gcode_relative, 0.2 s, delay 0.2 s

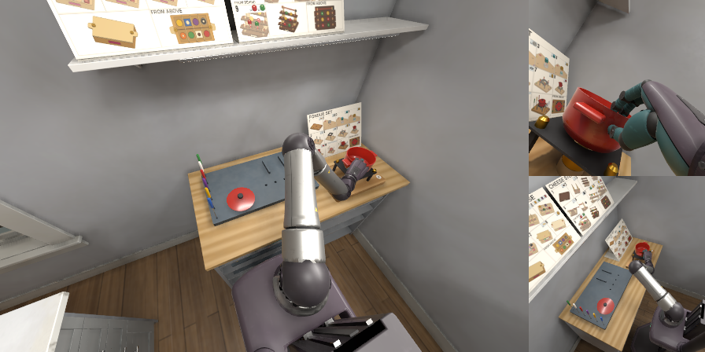R 414 -566 178, 40 -71 -58, 20 -56 81, 7, tips 13 35 123, 24 57 124, 6 56 125, -9 38 59, -21 40 54. Base. Camera 15 120 833, 60 -26 -76, -39 -92 0

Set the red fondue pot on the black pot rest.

G91 G1 X0.3 Y0.0 Z-3.3 A0.0 B0.0 C0.0 S0.0
